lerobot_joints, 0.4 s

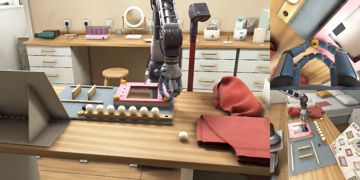R joints -10 4 117 0 59 143, 727 73 867, 0 0 -100, -68 -73 0, 22, tips 19 -20 146, 18 18 147, -18 7 143, -18 -8 143. Torso joints 180. Base. Camera 1786 86 1314, -92 -15 -37, -15 99 -2
{"j1.pos": -10.2, "j2.pos": 4.5, "j3.pos": 116.8, "j4.pos": -0.1, "j5.pos": 58.7, "j6.pos": 143.3, "grip.pos": 17, "thumb_x.pos": 19.2, "thumb_y.pos": -19.7, "thumb_z.pos": 146.4, "index_x.pos": 18.4, "index_y.pos": 18.1, "index_z.pos": 146.6, "middle_x.pos": -18.4, "middle_y.pos": 7.1, "middle_z.pos": 142.8, "ring_x.pos": -18.4, "ring_y.pos": -7.6, "ring_z.pos": 142.7, "t1.pos": 179.6, "forward.pos": 0.0, "left.pos": 0.0, "turn_left.pos": 0.0}

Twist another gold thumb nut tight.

{"j1.pos": -7.9, "j2.pos": 3.6, "j3.pos": 117.9, "j4.pos": -0.1, "j5.pos": 58.5, "j6.pos": 85.5, "grip.pos": 22, "thumb_x.pos": 19.2, "thumb_y.pos": -22.9, "thumb_z.pos": 146.4, "index_x.pos": 18.4, "index_y.pos": 21.1, "index_z.pos": 146.7, "middle_x.pos": -18.4, "middle_y.pos": 10.3, "middle_z.pos": 142.7, "ring_x.pos": -18.4, "ring_y.pos": -10.8, "ring_z.pos": 142.7, "t1.pos": 179.6, "forward.pos": 0.0, "left.pos": -0.2, "turn_left.pos": 0.0}
